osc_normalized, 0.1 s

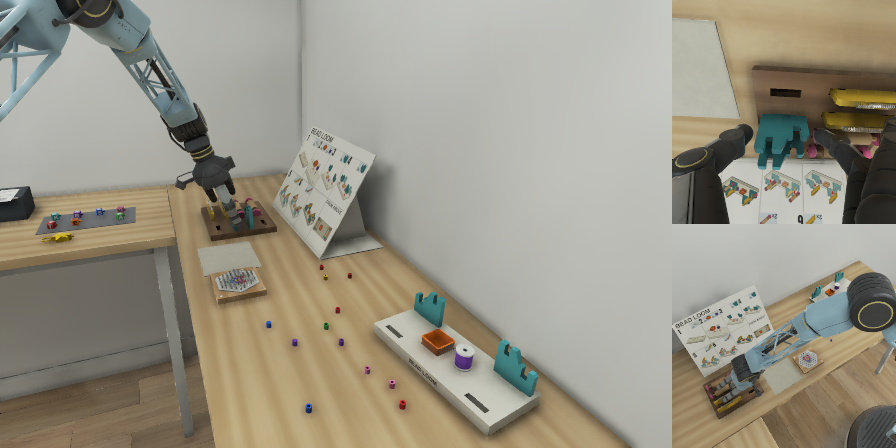R 746 425 63, 33 -8 -94, 24 97 1, 83, tips 0 -54 176, 30 125 157, 0 52 178, -30 123 159. Base. Camera 283 -665 529, 56 73 -40, 80 -61 2

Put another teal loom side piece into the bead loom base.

[0.000, 0.000, -0.009, 0.000, 0.000, 0.000, -0.06, 0.000, 0.000, 0.000, 0.000, 0.000, 0.000, 0.000, -0.015, -0.001, 0.000, 0.000, 0.000, 0.000, 0.000, 0.000]
